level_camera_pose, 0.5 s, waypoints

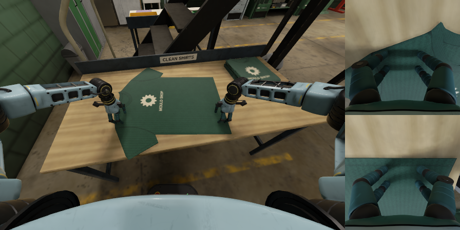R 283 554 386, 0 100 0, 2 0 -100, 57, tips 19 -37 131, 19 37 131, -19 37 131, -19 -37 131. L -307 554 381, 0 100 0, -1 0 100, 57, tips 19 37 131, 19 -37 131, -19 -37 131, -19 37 131. Base. Head 0 54. Camera 572, 0 81 58, 100 0 0
R571638347500600500502500400057t500500500i500500500m500500500r500500500 L423639345500600500499500600057t500500500i500500500m500500500r500500500 B500500500 E500500

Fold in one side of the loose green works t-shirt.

R571640347500600500502500400057i500501500m500501500r500499500 L423640345500600500499500600058t500501501i500499500m500499500r500501500 E499500
